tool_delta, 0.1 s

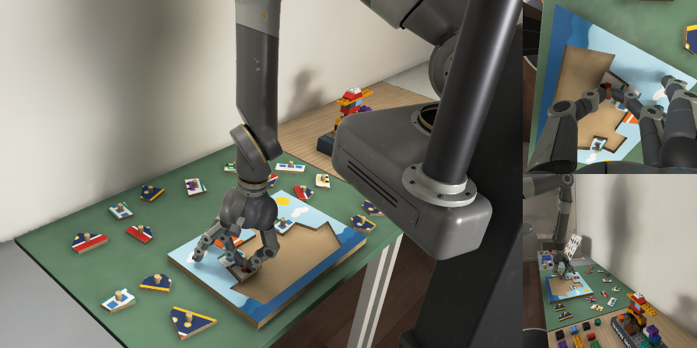R 28 729 850, 0 100 0, -94 0 34, 7, tips 0 -18 175, 30 95 176, 0 12 178, -30 95 176. Base. Camera 782, 4 52 85, 100 -9 0

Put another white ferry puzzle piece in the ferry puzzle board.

R500501505500500500493t500509497i500500500m500485493r500500500 B500500500
